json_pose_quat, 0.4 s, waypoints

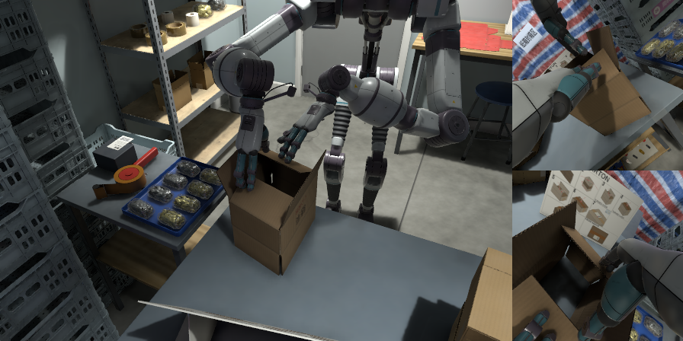R 855 -248 252, -17 2 -98, 98 -8 -17, 119, tips 21 -14 151, 30 134 152, 5 131 154. L 662 -144 175, 25 3 -97, -91 35 -22, 36, tips 73 -128 91, 38 -177 119, 6 -192 123. Base. Camera 1673 34 913, -74 -26 -62, -29 96 -5
{"right": {"position": [0.855, -0.248, 0.252], "rotation": [0.065, -0.732, -0.676, 0.058], "gripper": 0.119, "thumb": [0.021, -0.014, 0.151], "index": [0.030, 0.134, 0.152], "middle": [0.005, 0.131, 0.154]}, "left": {"position": [0.662, -0.144, 0.175], "rotation": [0.110, -0.565, 0.815, -0.058], "gripper": 0.036, "thumb": [0.073, -0.128, 0.091], "index": [0.038, -0.177, 0.119], "middle": [0.006, -0.192, 0.123]}, "base": [0.000, 0.000, 0.000]}

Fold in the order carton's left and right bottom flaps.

{"right": {"position": [0.845, -0.249, 0.200], "rotation": [-0.001, -0.734, -0.679, 0.003], "index": [0.030, 0.126, 0.155], "middle": [0.006, 0.130, 0.154]}, "left": {"position": [0.668, -0.144, 0.153], "rotation": [0.096, -0.567, 0.818, -0.021], "gripper": 0.035, "thumb": [0.072, -0.128, 0.092], "middle": [0.006, -0.189, 0.127]}}
